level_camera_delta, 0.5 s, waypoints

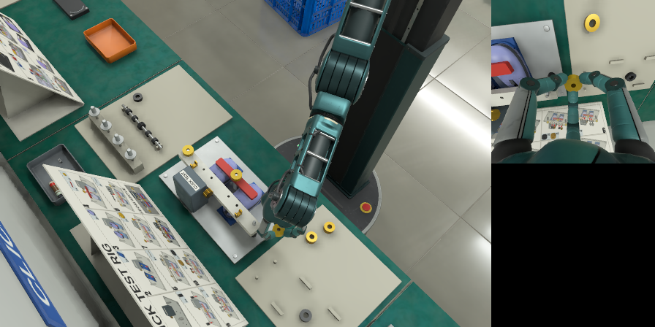R 107 955 382, 1 100 -9, 9 -9 -99, 23, tips 0 -19 152, 17 10 152, -17 10 152. Base. Camera 1051, 3 86 50, 100 -3 0

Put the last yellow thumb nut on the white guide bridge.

R487493505500431500485t500514494i482491491m519487488 B500500500
